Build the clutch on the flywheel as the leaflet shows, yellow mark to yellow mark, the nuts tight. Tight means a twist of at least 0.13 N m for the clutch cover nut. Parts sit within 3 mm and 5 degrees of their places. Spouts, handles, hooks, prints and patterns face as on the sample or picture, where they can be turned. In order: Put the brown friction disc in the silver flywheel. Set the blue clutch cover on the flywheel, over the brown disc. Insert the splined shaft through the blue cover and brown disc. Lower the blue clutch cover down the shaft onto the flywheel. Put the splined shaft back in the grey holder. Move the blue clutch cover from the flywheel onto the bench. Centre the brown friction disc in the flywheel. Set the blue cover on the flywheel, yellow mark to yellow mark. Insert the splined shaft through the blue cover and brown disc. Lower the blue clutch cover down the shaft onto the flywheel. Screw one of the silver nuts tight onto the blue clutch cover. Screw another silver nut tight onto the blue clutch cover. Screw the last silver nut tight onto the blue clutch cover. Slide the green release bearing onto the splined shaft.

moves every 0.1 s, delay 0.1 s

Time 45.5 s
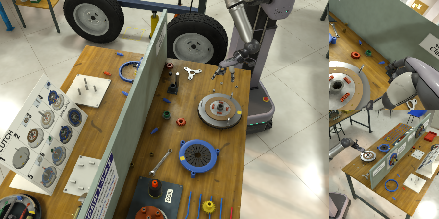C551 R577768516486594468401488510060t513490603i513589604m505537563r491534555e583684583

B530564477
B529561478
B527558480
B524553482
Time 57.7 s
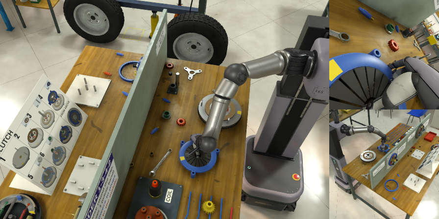C551 R533806443500600500476500597053t513495604i513584604m505537563r491534555e568712467

Rt500507495i500499501
Rt500505495
Rt500505494
Rt500505493
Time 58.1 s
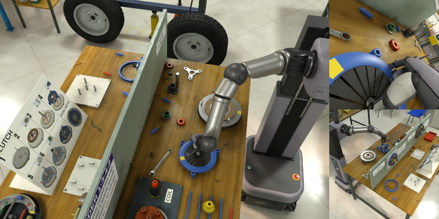C551 R533806443500600500475501597045t513504598i513586604m505537563r491534555e568711467

R501500499t500505493
Rt500504497i500496501
Rt500510501i500480503m500500498r500500499
Rt501520499i502462500m500500497r500500497
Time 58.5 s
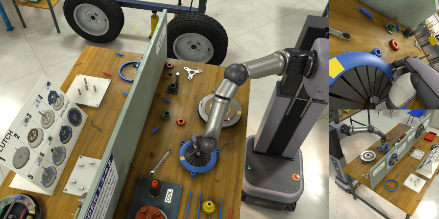C551 R533806443500600500475500597039t513509595i513584605m505537562r491534555e568712467

Rt502527494i503450495
Rt502527491m500500497
Rt501527491r500500498
Rm500500497r500500498
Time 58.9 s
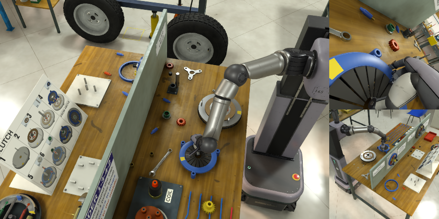C551 R533807443500600501475499597031t514513596i513577605m505537559r491534552e568712466

Rt501524491r500500498
hold
Rm500500498r500500498
hold
